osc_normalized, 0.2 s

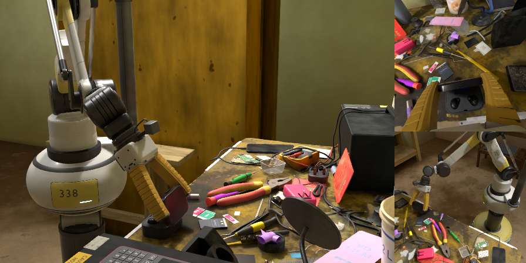R 693 256 899, 33 53 -78, 85 -53 0, 95. Camera 1678 138 1366, -94 16 -29, 17 99 -1

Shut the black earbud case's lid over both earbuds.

[-0.012, -0.022, -0.004, 0.171, -0.117, -0.003, -0.59]
